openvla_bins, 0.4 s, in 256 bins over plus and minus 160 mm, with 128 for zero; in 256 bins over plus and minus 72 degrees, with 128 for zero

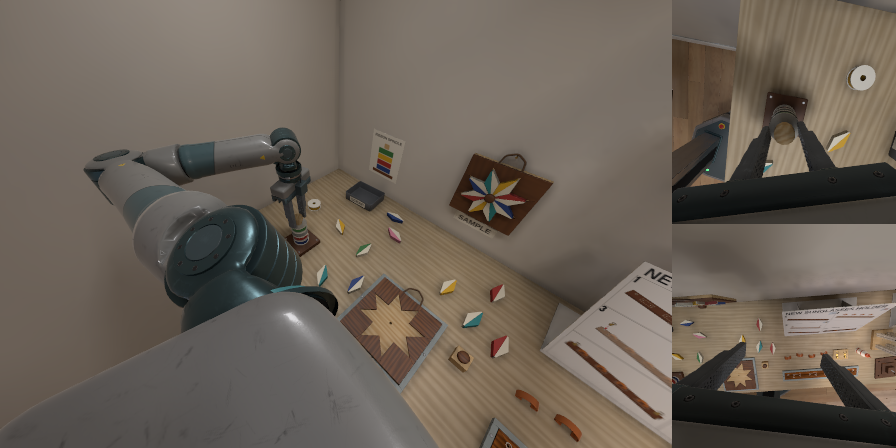R 599 -71 246, 0 69 72, 51 62 -60, 128. L -128 -17 749, 0 69 72, 47 -64 61, 47. Base. Head 60 46. Camera 658, 0 -69 -73

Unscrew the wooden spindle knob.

128 128 128 128 128 128 255 128 128 128 128 188 191 93 128 128 128 128 128
